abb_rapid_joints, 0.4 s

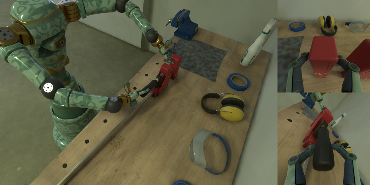R joints 70 10 -62 42 135 -46 -41, 576 65 986, 29 94 -18, 69 -7 72, 26, tips 0 -20 95, 0 17 95. L joints 100 56 -115 77 -143 14 -25, 603 309 1000, 90 -10 -43, -11 -99 -1, 31, tips 0 20 95, 0 -22 96. Torso joints 381. Camera 820 -404 1614, -32 54 -78, 83 55 4
T_ROB_R: MoveAbsJ [70.0,9.9,-61.7,42.0,135.3,-46.1,-41.2], vmax, fine, tool0;
T_ROB_R: g_MoveTo 26.4;
T_ROB_R: Set_thumb [0.0,-19.9,95.4];
T_ROB_R: Set_index [0.0,17.5,95.4];
T_ROB_L: MoveAbsJ [100.2,55.8,-115.1,77.3,-142.8,13.8,-25.0], vmax, fine, tool0;
T_ROB_L: g_MoveTo 31.2;
T_ROB_L: Set_thumb [0.0,19.9,95.4];
T_ROB_L: Set_index [0.0,-22.2,95.9];
Set_torso [381.2];

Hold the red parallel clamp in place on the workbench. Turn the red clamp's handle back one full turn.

T_ROB_R: MoveAbsJ [61.3,7.8,-47.4,44.3,134.1,-44.3,-94.1], vmax, fine, tool0;
T_ROB_R: g_MoveTo 11.6;
T_ROB_R: Set_thumb [0.0,13.1,75.0];
T_ROB_R: Set_index [0.0,-22.5,61.6];
T_ROB_L: MoveAbsJ [100.6,55.8,-115.5,77.4,-142.4,13.7,-25.2], vmax, fine, tool0;
T_ROB_L: g_MoveTo 16.2;
T_ROB_L: Set_thumb [0.0,-11.5,76.7];
T_ROB_L: Set_index [0.0,21.8,62.9];
Set_torso [380.0];
